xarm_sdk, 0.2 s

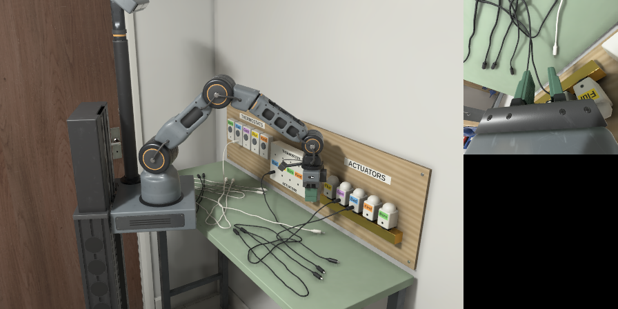R 564 -146 165, 3 -1 -100, 31 95 0, 27. Base. Camera 157 -1516 837, 10 93 -35, 99 -10 0
arm.set_servo_cartesian([564.4, -145.7, 164.6, -179.9, 1.9, 162.2])
arm.set_gripper_position(240)
base.move(0.0, 0.0, 0.0)

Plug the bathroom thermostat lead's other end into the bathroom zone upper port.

arm.set_servo_cartesian([573.8, -119.2, 110.6, -179.9, 1.9, 153.7])
base.move(-0.2, 0.0, 0.0)
